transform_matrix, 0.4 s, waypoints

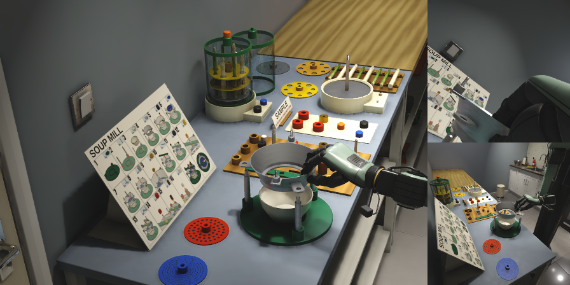R 467 157 163, 75 -16 -64, 62 -16 77, 0, tips 20 51 147, 31 66 150, 7 67 150, -14 51 67. Base. Camera -66 1457 1059, 46 -74 -49, -87 -50 -6
matrix: 0.226 0.620 0.751 0.467 0.974 -0.162 -0.159 0.157 0.023 0.767 -0.641 0.163; gripper: 0.000; thumb: 0.020 0.051 0.147; index: 0.031 0.066 0.150; middle: 0.007 0.067 0.150; ring: -0.014 0.051 0.067
base: 0.000 0.000 0.000

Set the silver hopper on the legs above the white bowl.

matrix: 0.226 0.615 0.755 0.467 0.974 -0.162 -0.160 0.157 0.024 0.771 -0.636 0.158; thumb: 0.029 0.087 0.128; index: 0.025 0.039 0.137; middle: 0.006 0.045 0.137; ring: -0.014 0.051 0.068
